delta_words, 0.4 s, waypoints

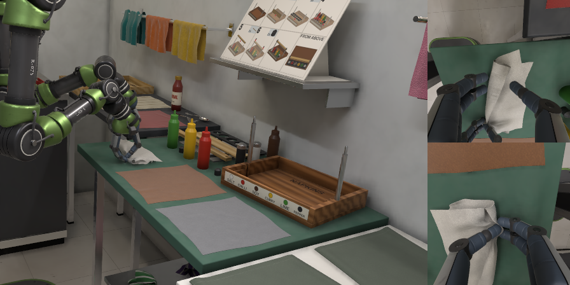R -241 518 1476, 4 100 3, -85 5 -53, 0, tips 0 -4 140, 12 7 144, -12 7 144. L -281 475 1633, 0 100 0, 91 0 40, 37, tips 0 27 146, 12 -27 147, -12 -26 146. Base. Camera 532, 3 28 96, 100 -10 0

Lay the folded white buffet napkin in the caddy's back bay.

R up 45 near 7 tipnear 2 tipleft 2t500513494i500488495m500489495 L left 4 up 15 near 5 ccw 2 close 1t500500500i500500500m500500500 B500500500
